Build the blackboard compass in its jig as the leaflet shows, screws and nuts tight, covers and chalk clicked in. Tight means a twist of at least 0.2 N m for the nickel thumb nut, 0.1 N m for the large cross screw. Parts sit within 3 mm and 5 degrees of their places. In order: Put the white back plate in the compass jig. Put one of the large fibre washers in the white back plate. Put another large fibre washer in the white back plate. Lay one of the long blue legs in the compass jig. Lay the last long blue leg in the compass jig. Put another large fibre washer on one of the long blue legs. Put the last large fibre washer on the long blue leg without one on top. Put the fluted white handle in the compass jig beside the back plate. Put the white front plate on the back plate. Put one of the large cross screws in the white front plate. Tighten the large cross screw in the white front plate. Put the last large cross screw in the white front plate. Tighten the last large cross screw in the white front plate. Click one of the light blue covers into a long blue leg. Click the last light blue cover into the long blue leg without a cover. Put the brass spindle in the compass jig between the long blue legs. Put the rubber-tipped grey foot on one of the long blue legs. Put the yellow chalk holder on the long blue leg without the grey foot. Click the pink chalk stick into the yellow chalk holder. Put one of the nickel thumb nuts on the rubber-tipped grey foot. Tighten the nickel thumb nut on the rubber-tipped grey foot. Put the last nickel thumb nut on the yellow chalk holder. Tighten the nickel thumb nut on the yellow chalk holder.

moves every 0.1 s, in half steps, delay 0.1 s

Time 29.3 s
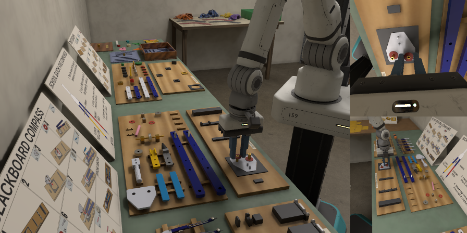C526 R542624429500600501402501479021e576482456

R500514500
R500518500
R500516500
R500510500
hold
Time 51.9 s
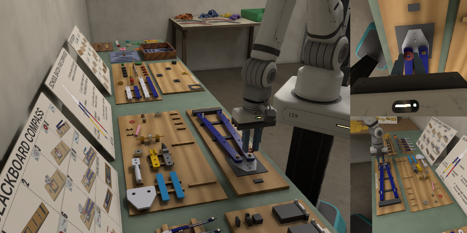C526 R552621431501600501402501478021e582478458

hold
hold
R498506501
R500510503
R500512503
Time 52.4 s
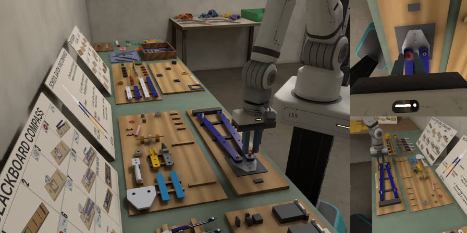C526 R552622432500600501402500478021e581478457

R500508503
R498510501
R500512500
hold
hold
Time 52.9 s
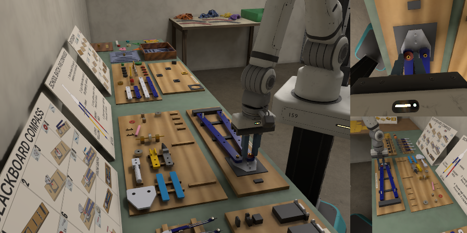C526 R552624432500600501402501478021e579480456

hold
R500500500500500500514
R500500500500500500509
hold
hold
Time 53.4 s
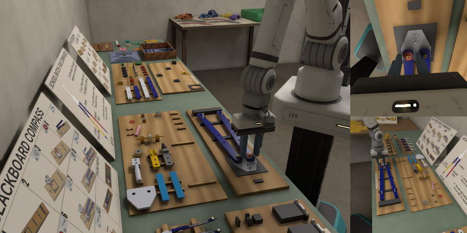C526 R552624432500600501402500478030e579480456

R500494500
R500480500
R489466509500498500500
R471458522500496500500
R448464537500494500500
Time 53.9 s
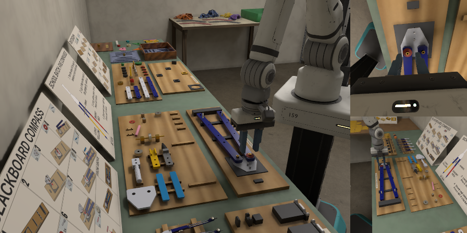C526 R549618434500600501403500477030e582477460

R427480550500492500500
R416492559500490500500
R413498562500490500500
R413500562500490500500
R412502563501490502500
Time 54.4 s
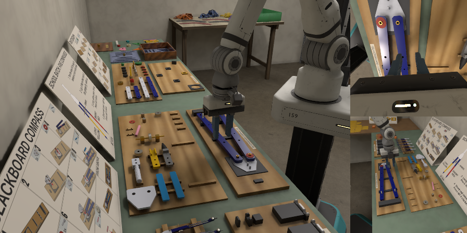C526 R528616448501600500405501469030e573478470

R412500563501490502500
R412500563501490502500
R412500563500490500500
R410500562500490500500
R413500562501490502500
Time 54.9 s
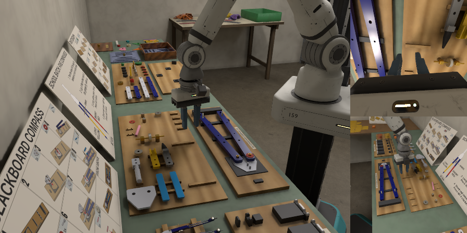C526 R505616465501600499408501461030e561484478

R413500562501490502500
R412500563501488502500
R412500563500490500500
R413500562500490500500
R413500562501490502500
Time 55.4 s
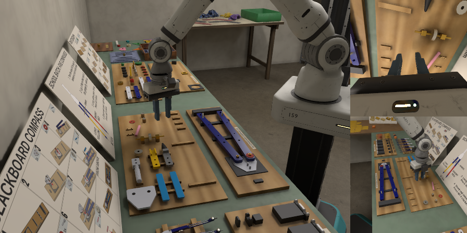C526 R482616481501600499412501452030e549493487

R412500563501490502500
R412500563500490500500
R419502559500490500500
R428508551501490502500
R446514539
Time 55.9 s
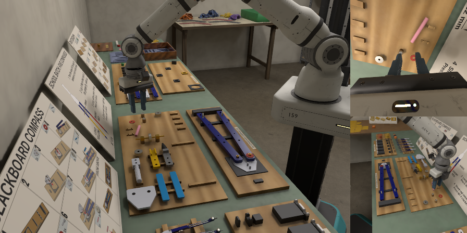C526 R461617496501600500417501444030e538507495

R469522522
R487520509498498501500
hold
hold
hold
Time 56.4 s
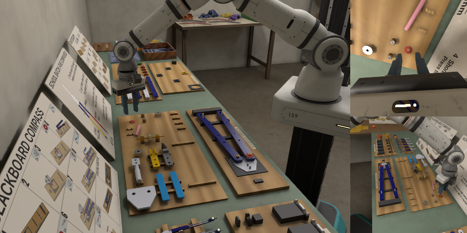C526 R457620499501600499418500443030e535512496

R500510500
R500524500
R500536500
R500540500
R500534500
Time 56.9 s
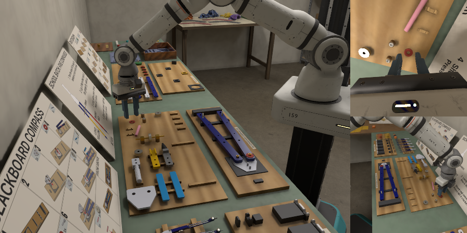C526 R457627499501600499418500443030e533515496

R501528502
hold
R500504500
hold
hold
R500500500500500500489
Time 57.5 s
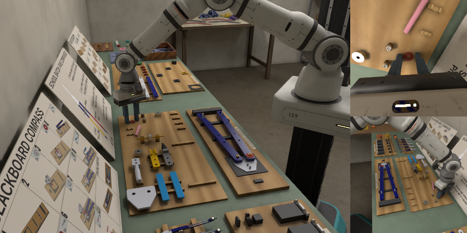C526 R457630499501600499418500443030e532518497

hold
hold
hold
R500498500500500500495
R500486500
R502472499
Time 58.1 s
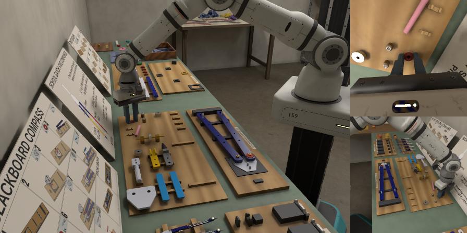C526 R457630499501600499418500443021e532517496

R507450496
R516436488500502500500
R541442468500506500500
R565462447502510499500
R578482435502510499500
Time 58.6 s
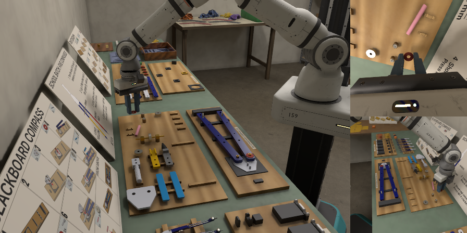C526 R462618495500600499417500445021e540504493

R582492432500510500500
R583498434500510500500
R584500432499512498500
R584500432499512498500
R583500431499510498500
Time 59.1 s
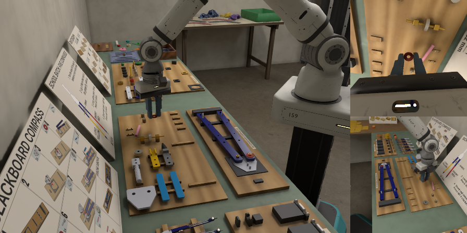C526 R484616477500600500411500454021e552491484

R583500431500510500500
R584500432500510500500
R583498434499512498500
R583498434499512498500
R582500432499510498500
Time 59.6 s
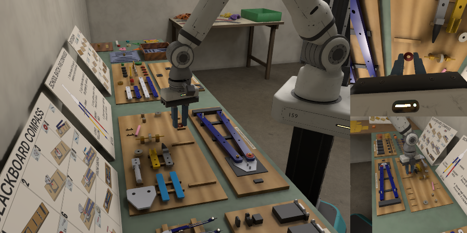C526 R506616460500600500407500463021e563484475

R583500431500510500500
R583500431500510500500
R584500432499510498500
R583500434499512498500
R581500435499512498500
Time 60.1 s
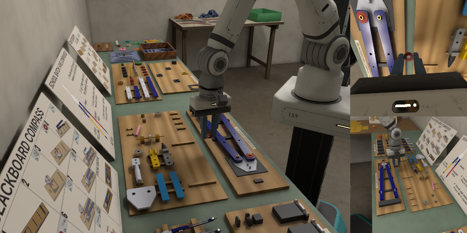C526 R527616442500600500404500471021e574479465

R572506440500510500500
R560514451499508498500
R536522469499504498500
R517524486
R505516496
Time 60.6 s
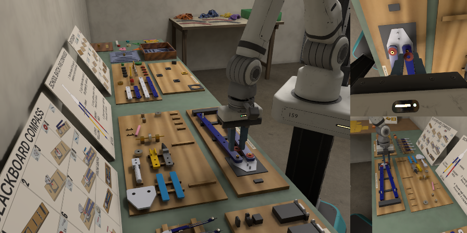C526 R542619430500600500402501478021e578480458

hold
R501500502
hold
R500502500
R500506500
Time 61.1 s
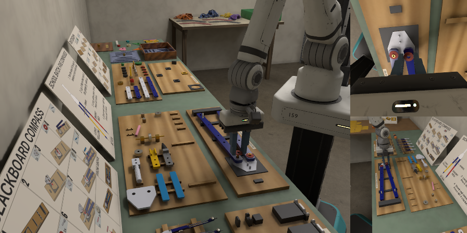C526 R543621429501600500402501478021e577480457

R500512500
R500512500
R500508500
R500508500
R500510500
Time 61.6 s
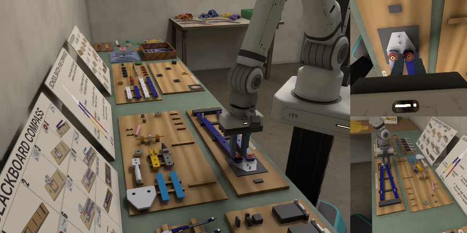C526 R543623429500600500402501478021e576482456

R500508500
hold
R500500500
hold
R500500500500500500514
R500500500500500500508
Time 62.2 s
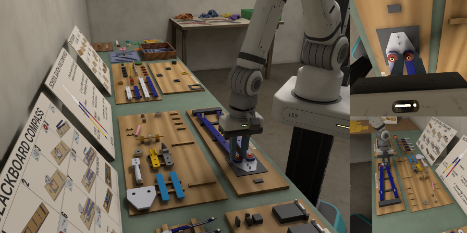C526 R543624429501600500402501478023e575482455

hold
hold
hold
hold
R500498500
R500486500
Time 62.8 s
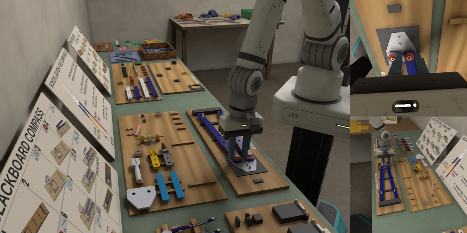C526 R543624429501600500402501478029e575482455

R496472501
R476460500
R449458496
R421472494
R401488493
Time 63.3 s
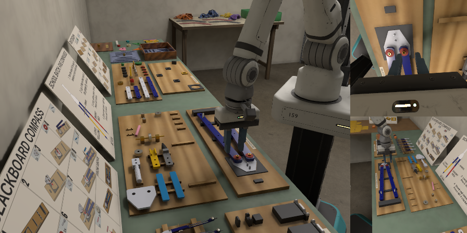C526 R536616429501600500402501478029e575480459

R391498494
R390500495
R391500496
R391500494
R391500494
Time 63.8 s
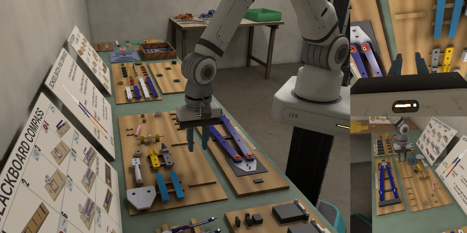C526 R507616427501600500402501478029e561490459

R391500494
R391500494
R393500495
R403504494
R417510495
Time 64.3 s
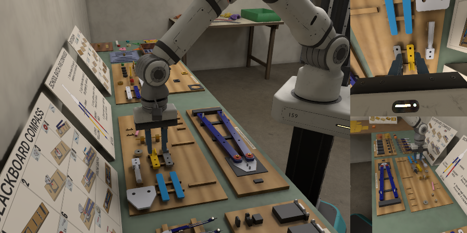C526 R479616426501600500402501478029e547506458

R446518496
R473522499
R492516499
hold
hold
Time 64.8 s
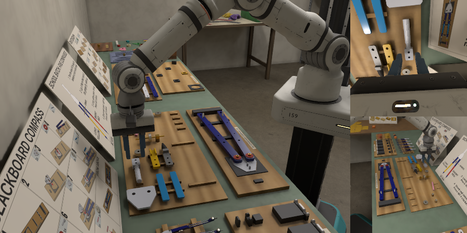C526 R469620425501600500402501478029e542514457

hold
hold
hold
R500508500
R500516500
R500524500
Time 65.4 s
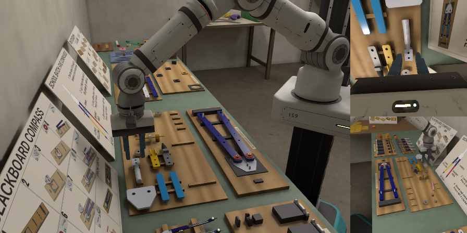C526 R469622425501600500402501478029e542514457

R500526500
R500526500
R500522500
hold
R501502502
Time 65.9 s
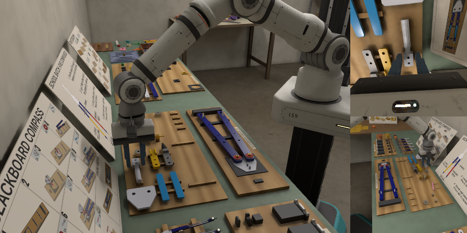C526 R469627425501600500402501478029e540517456

hold
hold
R500500500500500500470
hold
hold
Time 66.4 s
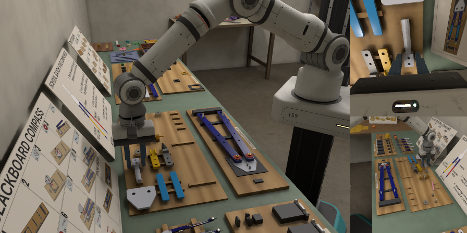C526 R469628425501600500402501478023e540517457

hold
R500498500
R500486500
R503470500
R516450500
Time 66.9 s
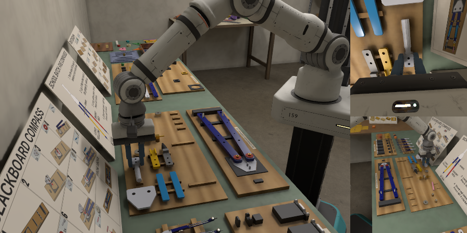C526 R469625425501600500402501478022e541516457

R533440498
R564450495
R593472494
R608490494
R611498494
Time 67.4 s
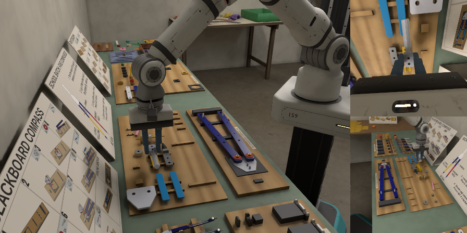C526 R487615424500600500402500478022e553499457

R610500492
R610500492
R610500492
R611500494
R610498492
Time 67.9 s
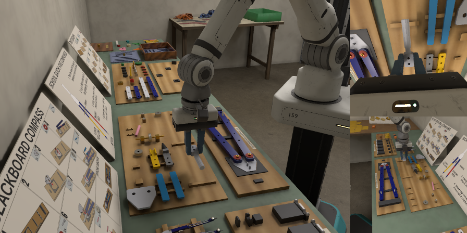C526 R516615422500600500402500478022e568487456

R610498492
R608500494
R607504495
R594514495
R575526496
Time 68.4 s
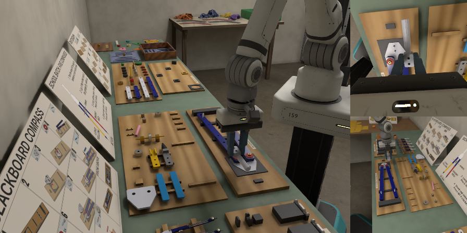C526 R544616420500600500402500478022e581479455

R544534496
R517532498
R503520500
hold
hold
